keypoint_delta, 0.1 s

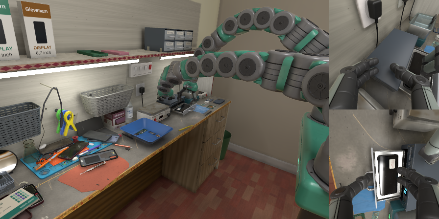R 154 410 1199, -18 98 11, -84 -21 50, 53, tips 0 -34 145, 12 36 146, -12 36 146. L 30 398 1223, 5 61 79, 100 1 -7, 23, tips 0 21 146, 12 -20 147, -12 -19 146. Camera 485, 2 36 93, 100 -5 0

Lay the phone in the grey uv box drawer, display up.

R544501489506496497530513483t500498500i500500501m500501500 L500506499505501499496502499t500500500i500500500m500496501
